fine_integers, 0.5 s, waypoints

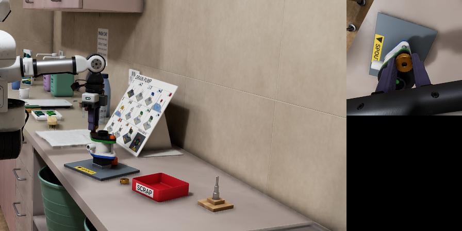R 620 266 1061, 0 1 -100, 70 71 1, 26. Base. Camera -60 -1390 1434, 51 84 -18, 86 -51 6
62025,26594,106123,11954,29038,98,2583,0,0,0

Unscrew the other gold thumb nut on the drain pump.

62163,26553,106041,8032,30273,32,3583,14,-66,0
